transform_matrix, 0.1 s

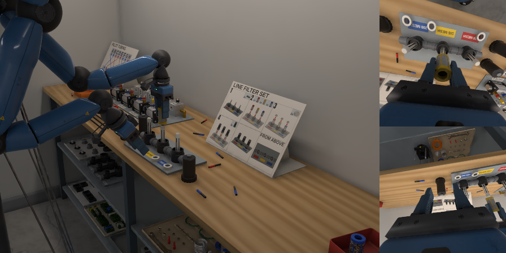R 354 -219 166, 57 0 -82, 0 100 0, 49. L 580 0 180, 0 0 -100, 0 100 0, 35. Base. Camera -237 -1327 711, 55 76 -35, 81 -58 0
right matrix: -0.821 0.002 0.571 0.354 0.001 1.000 -0.002 -0.219 -0.571 -0.001 -0.821 0.166; gripper: 0.049
left matrix: -1.000 -0.003 0.004 0.580 -0.003 1.000 -0.001 0.000 -0.004 -0.001 -1.000 0.180; gripper: 0.035
base: 0.000 0.000 0.000

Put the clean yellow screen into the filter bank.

right matrix: -0.821 0.002 0.571 0.354 0.001 1.000 -0.001 -0.220 -0.571 -0.001 -0.821 0.166
left matrix: -1.000 -0.004 0.004 0.581 -0.004 1.000 -0.001 0.000 -0.004 -0.001 -1.000 0.176; gripper: 0.026
